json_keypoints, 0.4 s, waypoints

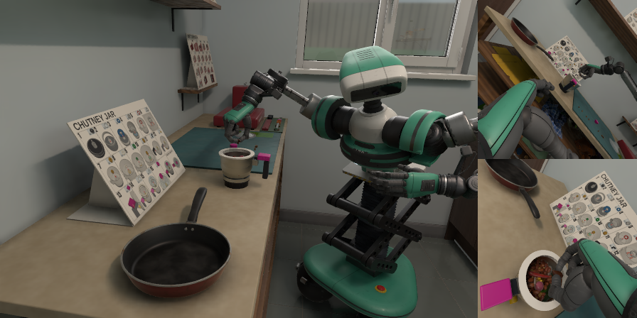R 681 -132 946, -1 -1 -100, 100 -2 -1, 1, tips 18 34 107, 19 55 107, 7 45 65, -10 43 57, -22 41 52. L 378 228 904, -5 -100 -4, -100 5 2, 96, tips 15 22 118, 21 -115 119, 4 -116 120, -13 -116 117, -28 -112 96. Base. Camera 1300 718 1244, -56 -76 -32, -81 59 3
{"right": {"points": [681.9, -130.5, 1065.8, 669.8, -132.0, 945.9, 691.2, -132.5, 945.7], "thumb": [17.5, 33.8, 106.6], "index": [18.7, 55.5, 107.3], "middle": [6.7, 44.9, 64.5], "ring": [-10.4, 42.6, 57.4], "little": [-21.8, 41.4, 51.9]}, "left": {"points": [384.8, 348.1, 908.9, 320.5, 231.4, 904.7, 436.3, 225.4, 902.6], "thumb": [15.5, 21.7, 117.9], "index": [20.6, -114.9, 119.0], "middle": [3.6, -115.5, 119.9], "ring": [-12.6, -115.5, 116.7], "little": [-28.3, -112.5, 96.5]}, "base": [0.0, 0.0, 0.000]}

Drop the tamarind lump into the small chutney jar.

{"right": {"points": [682.6, -126.9, 1063.2, 671.9, -127.6, 943.3, 691.9, -127.9, 943.2], "thumb": [17.5, 36.9, 105.3], "index": [19.5, 51.7, 105.0], "middle": [6.7, 45.0, 64.6], "ring": [-10.7, 42.0, 57.3], "little": [-21.1, 40.6, 52.4]}, "left": {"points": [384.6, 347.6, 909.2, 320.4, 230.9, 904.9, 436.2, 224.8, 902.8], "thumb": [15.4, 21.8, 117.8], "index": [21.4, -114.3, 119.1], "middle": [3.6, -115.4, 119.9], "ring": [-12.6, -115.6, 116.7], "little": [-28.4, -112.8, 96.2]}, "base": [0.0, -0.1, 0.000]}
